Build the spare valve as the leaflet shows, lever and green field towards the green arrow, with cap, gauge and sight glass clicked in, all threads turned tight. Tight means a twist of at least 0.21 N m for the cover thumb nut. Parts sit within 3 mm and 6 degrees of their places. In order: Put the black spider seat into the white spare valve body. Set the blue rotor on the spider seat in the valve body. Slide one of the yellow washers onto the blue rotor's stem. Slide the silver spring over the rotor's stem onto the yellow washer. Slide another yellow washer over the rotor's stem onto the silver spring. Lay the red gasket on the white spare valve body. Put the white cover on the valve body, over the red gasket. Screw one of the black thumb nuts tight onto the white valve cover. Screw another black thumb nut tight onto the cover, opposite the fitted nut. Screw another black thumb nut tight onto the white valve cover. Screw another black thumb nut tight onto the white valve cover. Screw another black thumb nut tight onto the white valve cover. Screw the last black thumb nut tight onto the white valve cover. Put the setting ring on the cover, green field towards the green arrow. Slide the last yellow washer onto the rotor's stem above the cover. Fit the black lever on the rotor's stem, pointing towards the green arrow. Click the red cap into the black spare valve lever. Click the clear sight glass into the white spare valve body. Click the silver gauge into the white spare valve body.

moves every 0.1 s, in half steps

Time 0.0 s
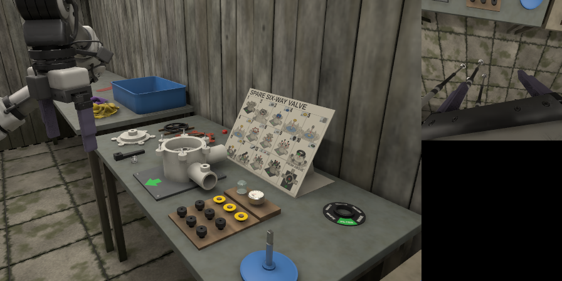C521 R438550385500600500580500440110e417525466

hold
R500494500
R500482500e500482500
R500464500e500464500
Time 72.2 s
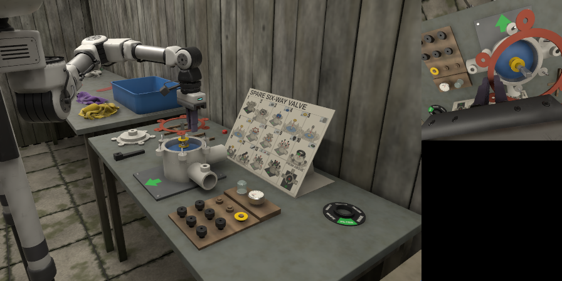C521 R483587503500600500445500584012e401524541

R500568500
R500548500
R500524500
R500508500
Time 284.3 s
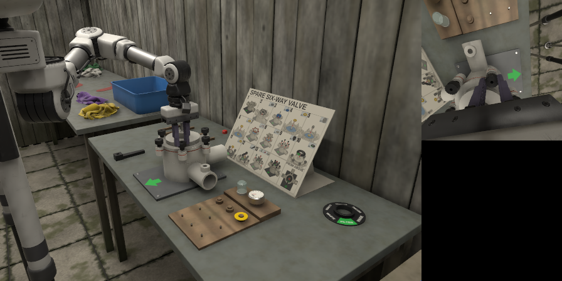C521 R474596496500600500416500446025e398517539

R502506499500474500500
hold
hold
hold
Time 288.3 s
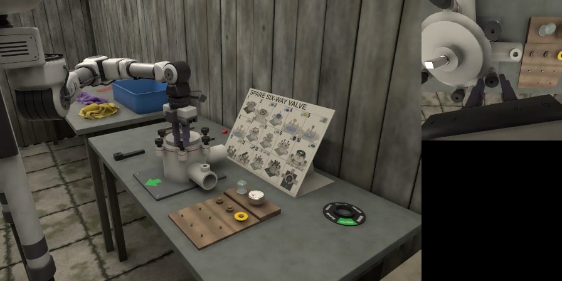C521 R474597496500600500580500440034e398540544

R500500500500382500500
R500500500500382500500
R500500500500382500500
R500500500500380500500
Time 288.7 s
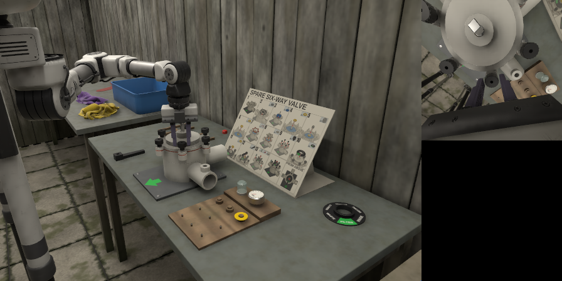C521 R474597496500600500600500508034e398537543

R500500500499380498500
R500500500499380498500
R500500500500382500500
R500500500500382500500
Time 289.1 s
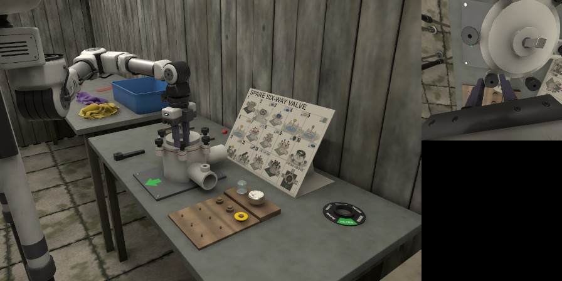C521 R474597496500600500560500580034e398533543

R500500500500382500500e499488496
R500500500500380500500
R500500500500380500500
R500498500500382500500
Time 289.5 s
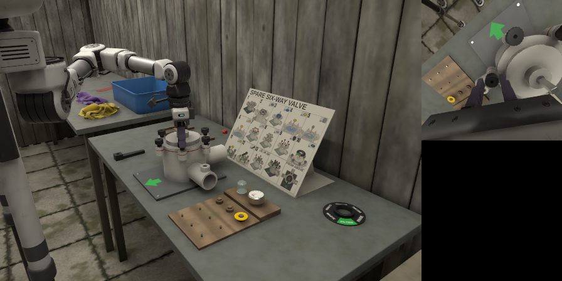C521 R474597496500600500471500596034e398530542

R500500500500382500500
R500500500500382500500
R500500500500380500500e499482496
R500500500500380500500
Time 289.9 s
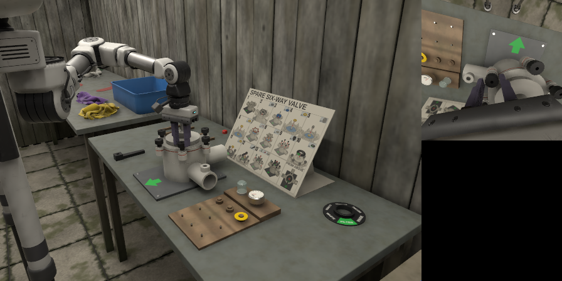C521 R474597496500600500410500543034e398525541

R500500500500382500500
R500500500500382500482
R500500500500382500500
R500500500500388500500e500476494
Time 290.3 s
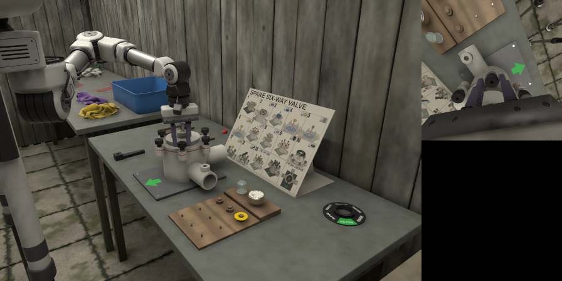C521 R474597496500600500407500462034e398519540

R500500500500426500500
hold
hold
hold
hold
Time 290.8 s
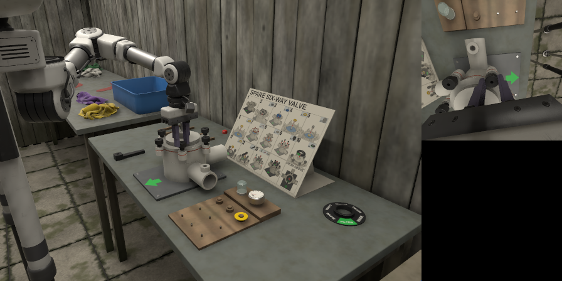C521 R474597496500600500425500434026e398517539

hold
R500500500500546500500
R500500500500592500500
R500500500500616500500
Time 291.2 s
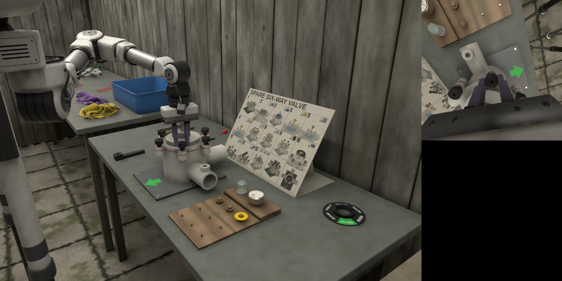C521 R474597496500600500405500470026e398519540

R500500500500618500500
R500500500500620500500
R500500500500620500500e497534509
R500500500500620500500
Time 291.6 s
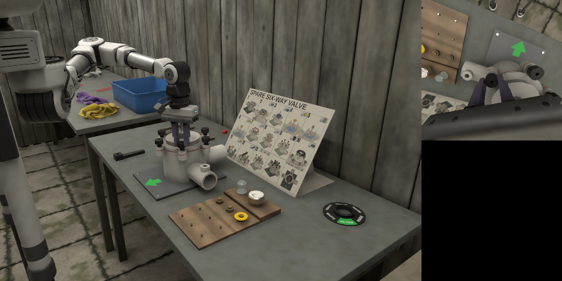C521 R474597496500600500414500550026e397525541

R500500500500618500500
R500500500500618500500
R500500500500620500500
R500500500500620500500
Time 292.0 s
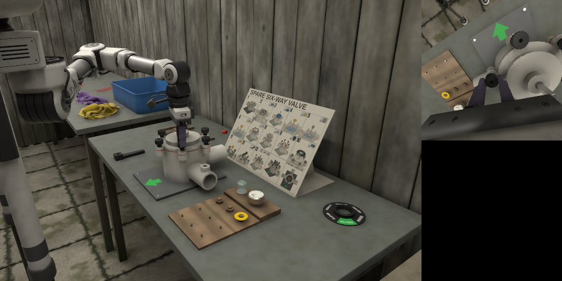C521 R474597496500600500480500598026e397530542

R500500500500620500500
R500500500500618500500
R500498500500618500500
R500498500500618500500
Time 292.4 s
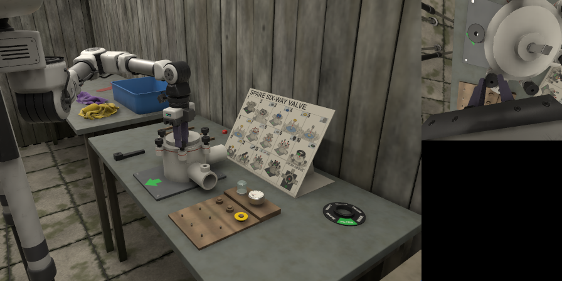C521 R474597496500600500559500581026e398534543

R500498500500620500500
R500498500500620500500
R500498500500620500500e502522501
R500498500500618500500
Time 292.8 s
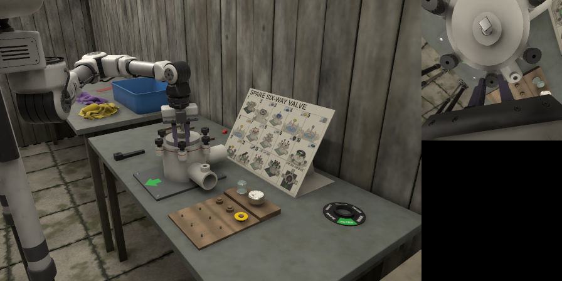C521 R474597496500600500598500521026e398537543

R500498500500618500500
R500498500500620500500
R500498500500620500500
R500498500500620500500
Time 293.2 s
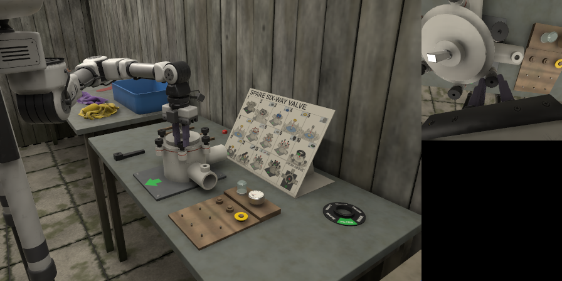C521 R474597496500600500581500441026e398541544

R500498500500618500500
R500498500500618500500
R500498500500620500510
R500498500500620500508
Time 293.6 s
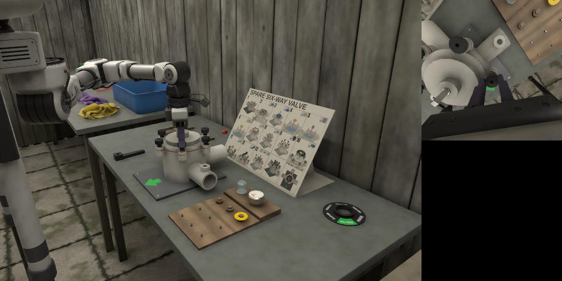C521 R474597496500600500511500401026e398543544

R500498500500604500500
R500498500500526500500
R500498500500440500500
R500500500500392500500e500494500
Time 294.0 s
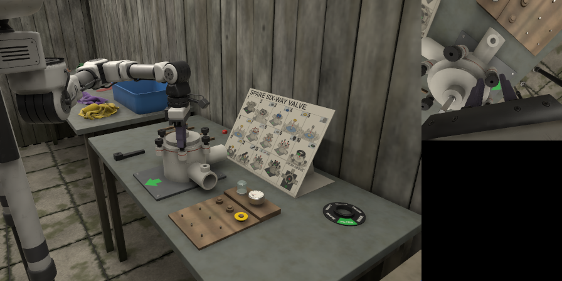C521 R474597496500600500499500400034e398543544

R500500500500382500500
R500502500500382500500
R500502500500380500500
R500500500500380500500
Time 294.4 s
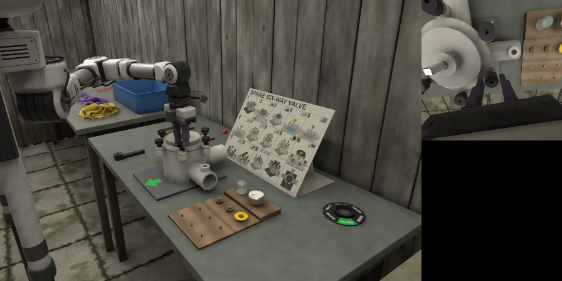C521 R474597496500600500573500432034e398541544

R500498500500380500500
R500500500500382500500e496492501
R500500500500382500500
R500500500500382500500
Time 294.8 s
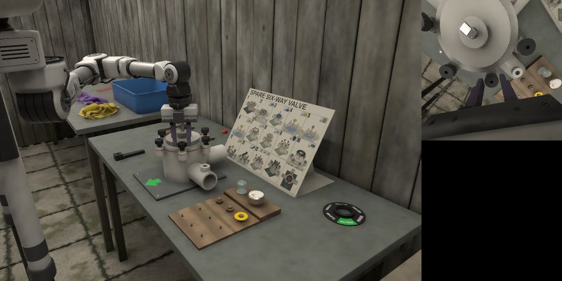C521 R474597496500600500600500508034e398539543

R500500500500380500500
R499500498499380498500
R500500500499382498500
R500500500500382500500e499486498
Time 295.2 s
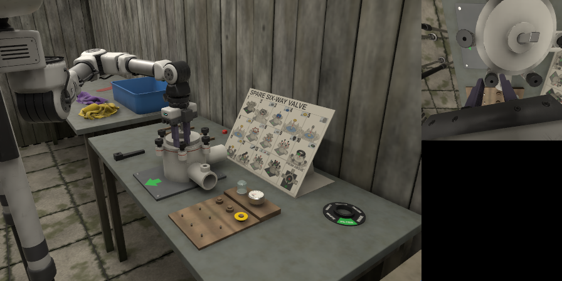C521 R474597496500600500561500579034e398535543

R500500500500380500500
R500500500500380500500
R498500501500382500500
R500500500500382500500
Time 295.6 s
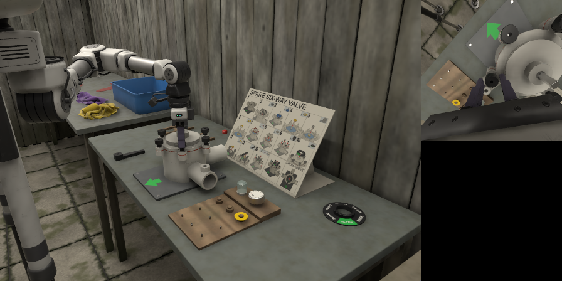C521 R474597496500600500482500598034e398531542

R500500500500382500500e501482496
R500500500500380500500
R500500500500380500500
R500498500500382500500
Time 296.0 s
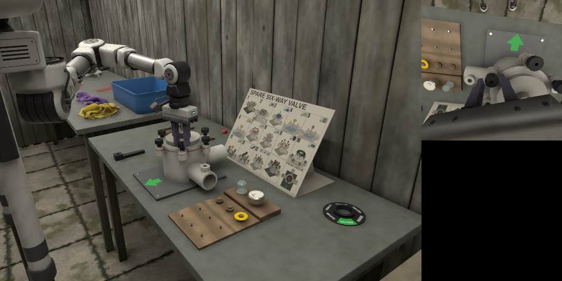C521 R474597496500600500415500552034e398526541

R500500500500382500500e499480496
R500500500500380500500
R500500500500380500482
R500500500500382500500
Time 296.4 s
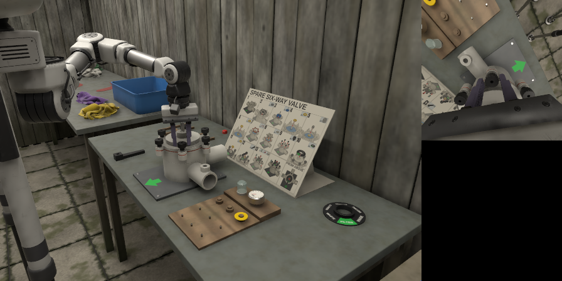C521 R474597496500600500404500471034e398521540

R500500500500390500500e502478493
R500500500500428500500
R500500500500470500500
hold
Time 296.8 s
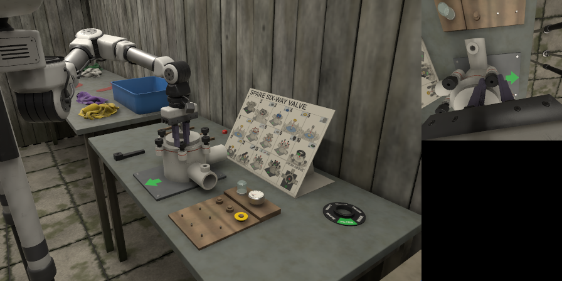C521 R474597496500600500425500434027e398518539

hold
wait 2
R500500500500546500500
R500500500500592500500
R500500500500618500500
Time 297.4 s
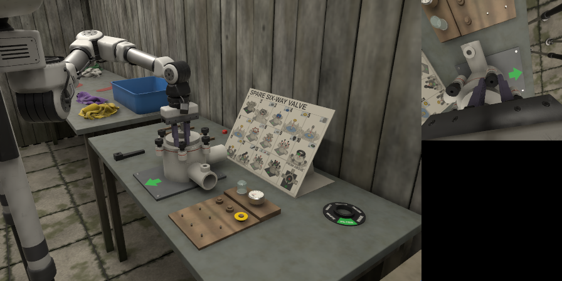C521 R474597496500600500408500460027e398520540

R500500500500618500500
R500500500500618500500
R500500500500620500500e502530506
R500500500500620500500
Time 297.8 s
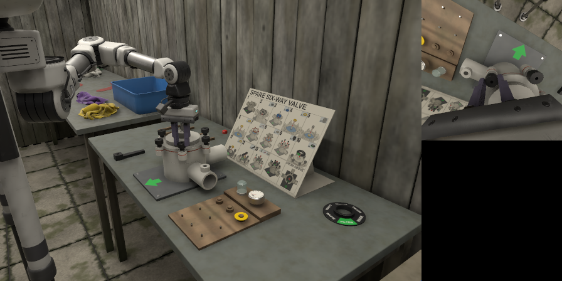C521 R474597496500600500405500531027e398525541

R500500500500620500500
R500500500500618500500
R500500500500618500500
R500500500500620500500
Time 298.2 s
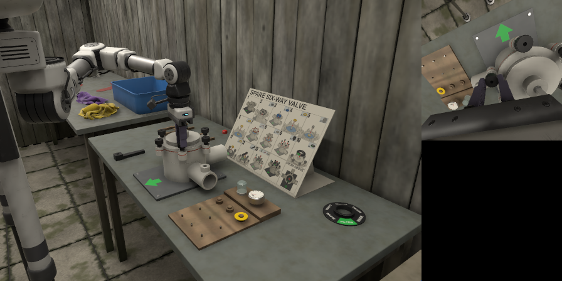C521 R474597496500600500469500595027e397530542

R500500500500620500500
R500500500500620500500
R500500500500618500500
R500498500500618500500e499524504
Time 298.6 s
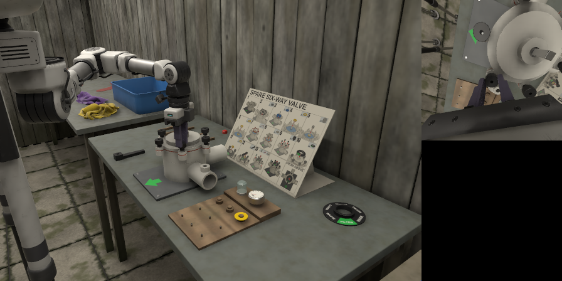C521 R474597496500600500541500591027e398534543

R500498500500618500500
R500498500500620500500
R500498500500620500500
R500498500500620500500
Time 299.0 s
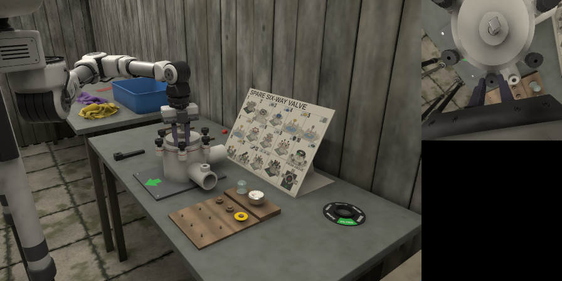C521 R474597496500600500595500531027e398538543

R500498500500618500500
R500498500500618500500
R500498500500620500500
R500498500500620500500
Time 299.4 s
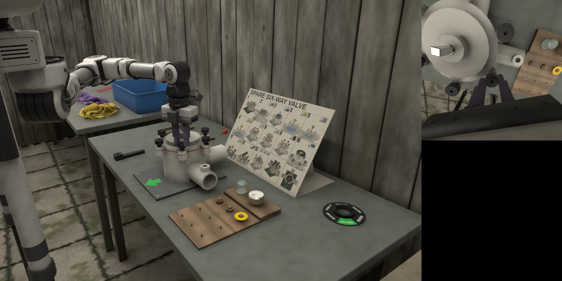C521 R474597496500600500587500451027e398540544

R500498500500620500500
R500498500500618500500e501520502
R500498500500618500510
R500498500500618500507
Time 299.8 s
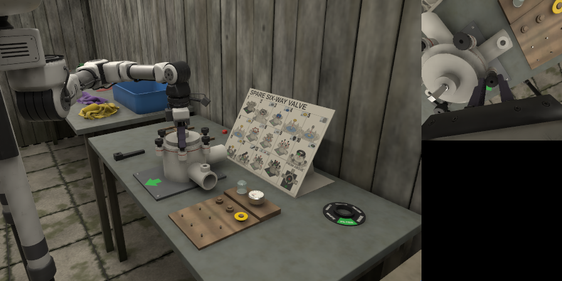C521 R474597496500600500511500401027e398544544

R500498500500604500500
R500498500500528500500
R500498500500442500500
R500500500500392500500
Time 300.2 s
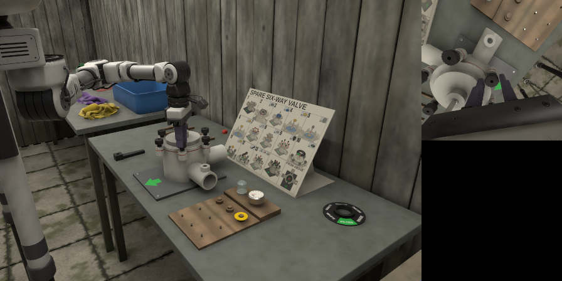C521 R474597496500600500488500401034e398544544

R500500500500382500500
R500500500500380500500
R500500500500380500500e496496501
R500500500498380501500
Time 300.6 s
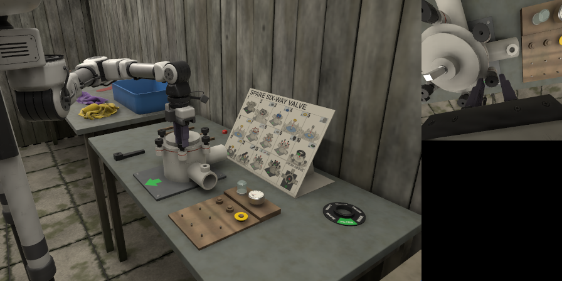C521 R474597496500600500566500425034e398541544

R500500500498382501500
R500500500500382500500
R498502499500382500500
R500500500500380500500
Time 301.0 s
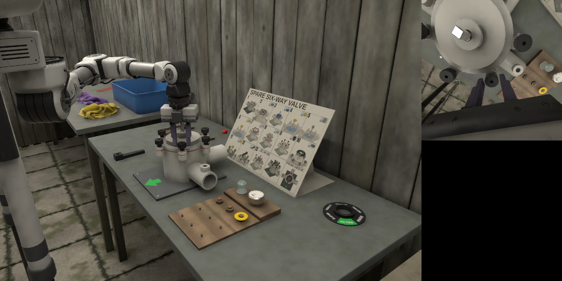C521 R474597496500600500600500498034e398539543

R500498500500380500500
R500500500500382500500e501488498
R500500500500382500500
R500500500500380500500
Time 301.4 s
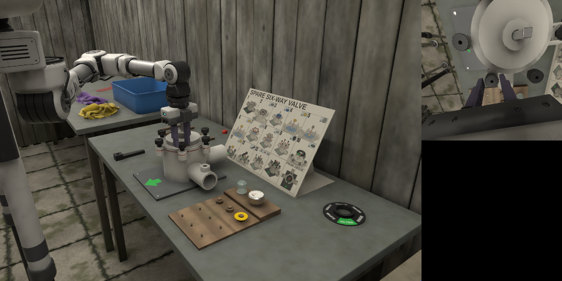C521 R474597496500600500569500573034e398535543

R500500500500380500500
R500500500500382500500e499486498
R500500500500382500500
R500500500500380500500
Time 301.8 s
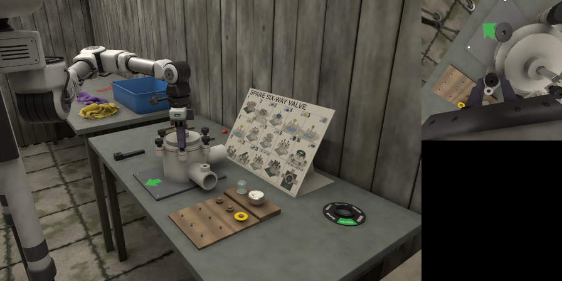C521 R474597496500600500502500600034e398532543

R500500500500380500500
R500500500500382500500
R500500500500382500500e499480496
R500500500500382500500
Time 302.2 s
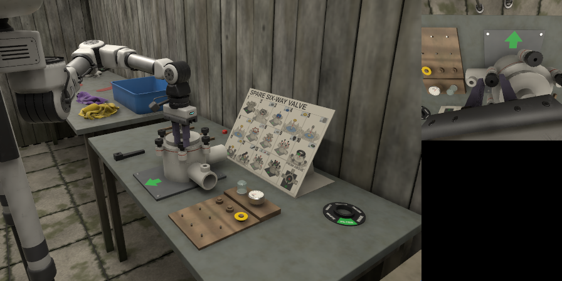C521 R474597496500600500421500561034e397527542

R500500500500380500500
R500500500500380500500
R500500500500382500482e500478494
R500500500500382500500
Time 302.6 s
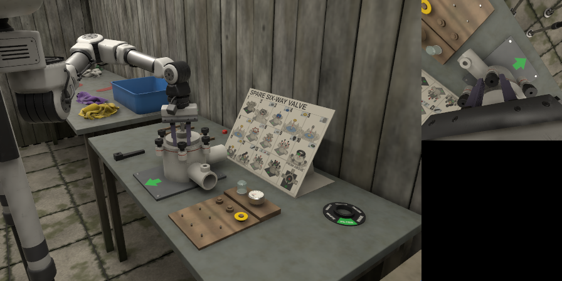C521 R474597496500600500402500482034e398522540

R500500500500388500500
R500498500500426500500
hold
hold
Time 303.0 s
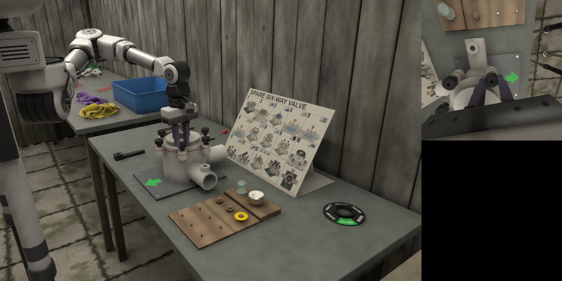C521 R474597496500600500424500434026e398518539

hold
hold
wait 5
R500496500500546500500
R500496500500592500500
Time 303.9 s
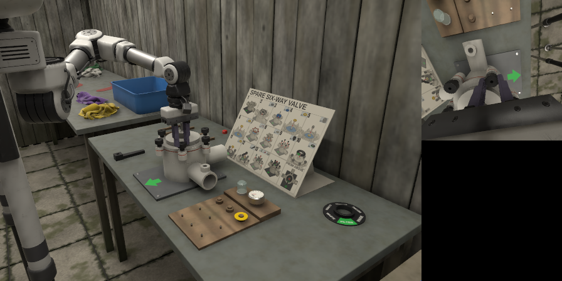C521 R474597496500600500413500451026e398519539

R500496500500616500500e499532511
R500496500500618500500
R500496500500620500500
R500496500500620500500
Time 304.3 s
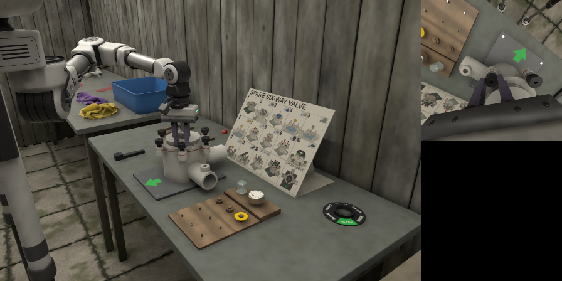C521 R474597496500600500402500521026e398525541

R500496500500620500500
R500496500500618500500
R500496500500618500500
R500496500500620500500e501524504
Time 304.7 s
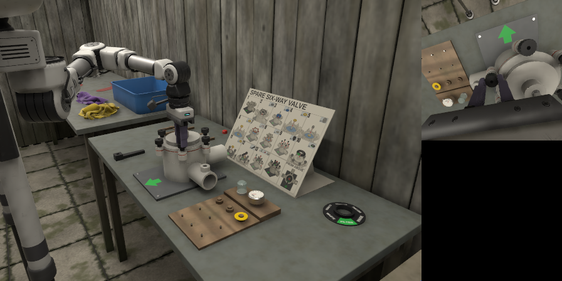C521 R474597496500600500459500591026e397529542

R500496500500620500500
R500496500500618500500
R500496500500618500500
R500496500500620500500
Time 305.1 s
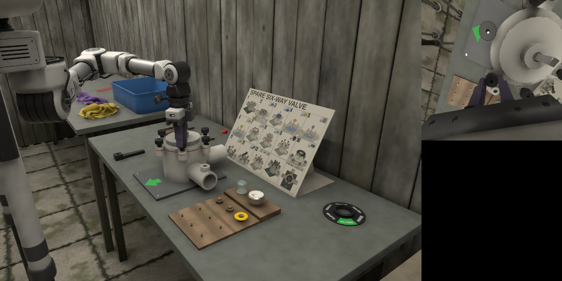C521 R474597496500600500540500591026e398534543

R500496500500620500500
R500496500500620500500
R500496500500618500500
R500496500500618500500
